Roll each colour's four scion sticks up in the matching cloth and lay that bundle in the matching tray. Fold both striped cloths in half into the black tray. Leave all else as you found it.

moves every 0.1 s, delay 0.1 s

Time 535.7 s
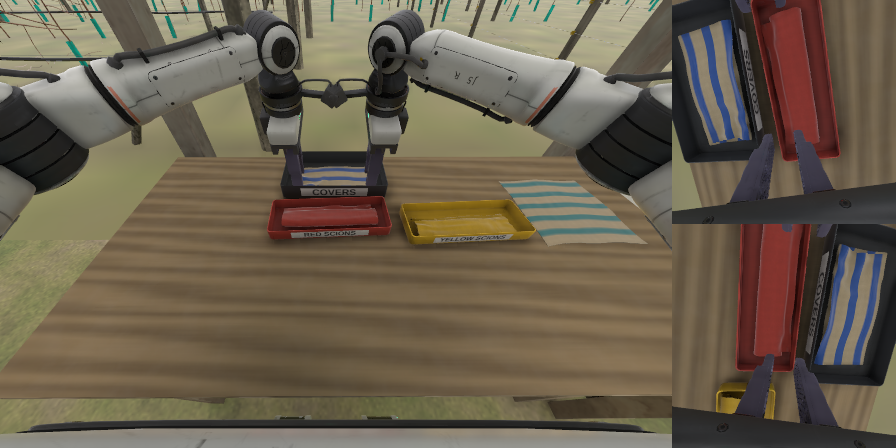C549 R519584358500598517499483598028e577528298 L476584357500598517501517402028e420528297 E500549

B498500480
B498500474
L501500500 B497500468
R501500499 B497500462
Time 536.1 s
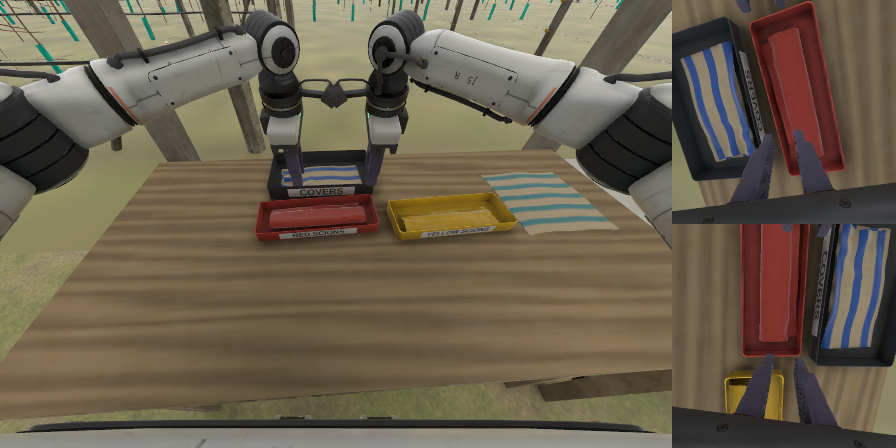C549 R519584358500598518499482598028e577528298 L476584357500598517501517402028e420528297 E500549

B496500455
R501500500 B495500450
L501499500500501500500 B495500445
B495501440
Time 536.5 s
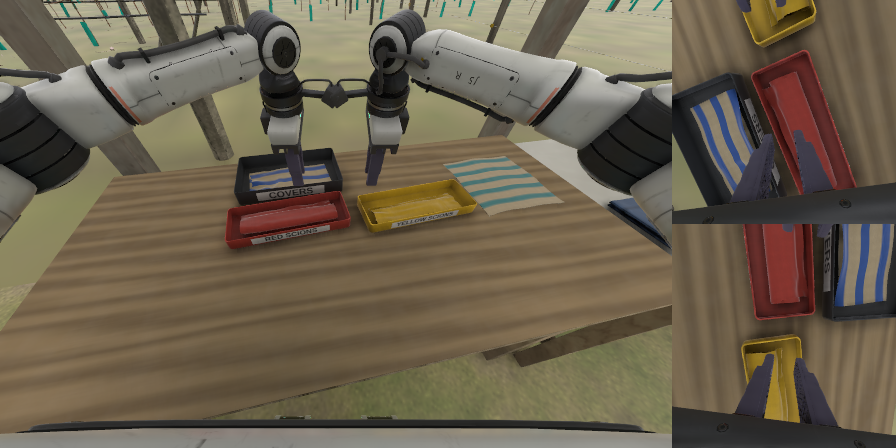C549 R520584357500598518499482598028e577528298 L476584357500599517500517401028e420528297 E500549

B494501436
B494500432
R501500499 L500500500 B494500428
B493501425
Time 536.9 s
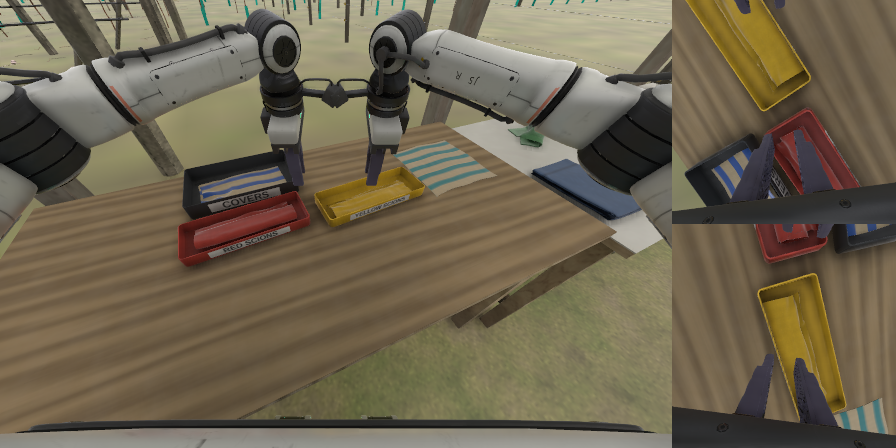C549 R520584357499598518499482598028e577528298 L477584357500599517500517401028e420527297 E500549

B493501422
B493500420
B493500419
L501500500 B493501418
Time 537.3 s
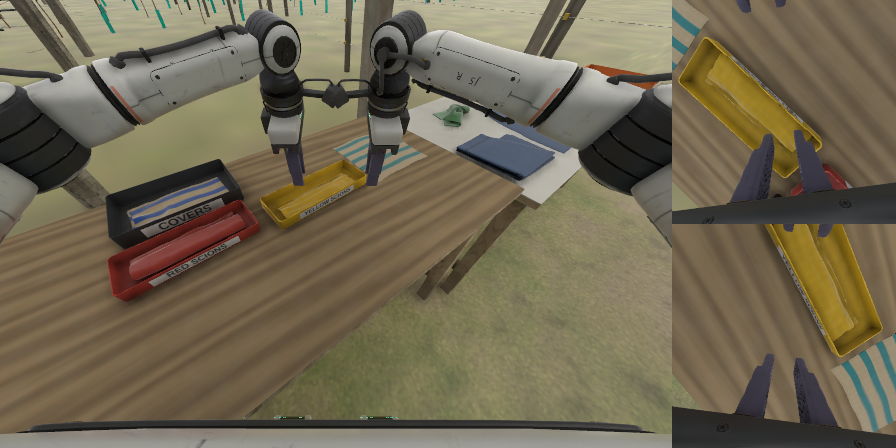C549 R520584357499598518499482598028e577528297 L477584357500599517500517401028e420528297 E500549

B493501418
B493500418
B492500418
B492501419
